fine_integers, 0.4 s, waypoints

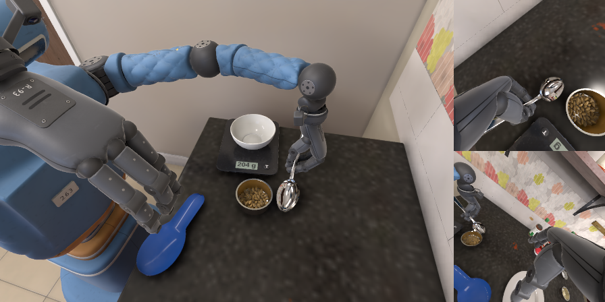R 540 -114 327, 0 0 -100, 100 0 0, 96, tips 17 -13 122, 29 106 124, 6 107 125, -18 107 121. L 705 197 53, -55 -13 -83, -84 5 55, 0, tips 16 -48 121, 24 -54 124, 6 -53 124, -13 -48 120. Camera 720 -222 549, -28 62 -74, 94 34 -6
54026,-11351,32721,-22197,-22222,39,9600,1683,-1268,12194,2905,10594,12350,560,10698,12462,-1797,10677,12109,70488,19659,5339,18246,-18521,-4202,0,1592,-4792,12095,2416,-5439,12401,560,-5250,12386,-1269,-4810,11968

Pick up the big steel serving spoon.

54017,-11347,32724,-22201,-22225,27,9600,1682,-1267,12194,2905,10594,12351,560,10697,12462,-1797,10676,12109,70622,19716,4693,18242,-18526,-4199,18,2283,-7812,10287,2217,-3496,11456,560,-4302,11889,-1269,-4559,11865
